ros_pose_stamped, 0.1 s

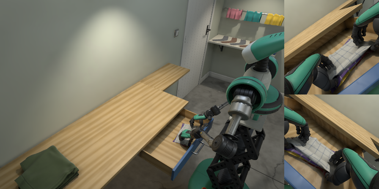R 301 24 778, 2 17 -99, 99 16 5, 38, tips 15 20 124, 21 73 126, 4 73 125, -12 73 122, -28 75 109. L 298 182 770, 3 -16 -99, -99 15 -5, 39, tips 15 -20 124, 21 -74 126, 4 -73 125, -12 -73 121, -27 -75 110. Base. Camera -80 1282 1924, 49 -67 -56, -80 -60 1
right_pose: {position: {x: 0.3010, y: 0.0236, z: 0.7784}, orientation: {x: -0.643, y: -0.762, z: -0.070, w: 0.045}}
right_gripper: {position: 0.0379}
right_thumb: {thumb_x: 0.0151, thumb_y: 0.0202, thumb_z: 0.1243}
right_index: {index_x: 0.0209, index_y: 0.0730, index_z: 0.1257}
right_middle: {middle_x: 0.0039, middle_y: 0.0731, middle_z: 0.1250}
right_ring: {ring_x: -0.0122, ring_y: 0.0729, ring_z: 0.1221}
right_little: {little_x: -0.0281, little_y: 0.0752, little_z: 0.1093}
left_pose: {position: {x: 0.2977, y: 0.1823, z: 0.7703}, orientation: {x: 0.650, y: -0.756, z: 0.068, w: 0.041}}
left_gripper: {position: 0.0386}
left_thumb: {thumb_x: 0.0150, thumb_y: -0.0199, thumb_z: 0.1243}
left_index: {index_x: 0.0208, index_y: -0.0738, index_z: 0.1257}
left_middle: {middle_x: 0.0037, middle_y: -0.0731, middle_z: 0.1252}
left_ring: {ring_x: -0.0123, ring_y: -0.0726, ring_z: 0.1213}
left_little: {little_x: -0.0271, little_y: -0.0749, little_z: 0.1096}
base: {forward: 0.0000, left: 0.0000, turn_left: 0.000}

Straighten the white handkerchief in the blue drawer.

right_pose: {position: {x: 0.2967, y: 0.0229, z: 0.7793}, orientation: {x: -0.641, y: -0.763, z: -0.054, w: 0.060}}
right_gripper: {position: 0.0373}
right_thumb: {thumb_x: 0.0150, thumb_y: 0.0206, thumb_z: 0.1243}
right_index: {index_x: 0.0209, index_y: 0.0736, index_z: 0.1254}
right_middle: {middle_x: 0.0039, middle_y: 0.0732, middle_z: 0.1257}
right_ring: {ring_x: -0.0130, ring_y: 0.0729, ring_z: 0.1219}
right_little: {little_x: -0.0281, little_y: 0.0757, little_z: 0.1093}
left_pose: {position: {x: 0.2943, y: 0.1830, z: 0.7714}, orientation: {x: 0.647, y: -0.758, z: 0.053, w: 0.057}}
left_gripper: {position: 0.0382}
left_thumb: {thumb_x: 0.0150, thumb_y: -0.0193, thumb_z: 0.1241}
left_index: {index_x: 0.0208, index_y: -0.0729, index_z: 0.1256}
left_middle: {middle_x: 0.0041, middle_y: -0.0728, middle_z: 0.1251}
left_ring: {ring_x: -0.0122, ring_y: -0.0731, ring_z: 0.1213}
left_little: {little_x: -0.0275, little_y: -0.0746, little_z: 0.1096}
base: {forward: 0.0000, left: 0.0001, turn_left: 0.000}
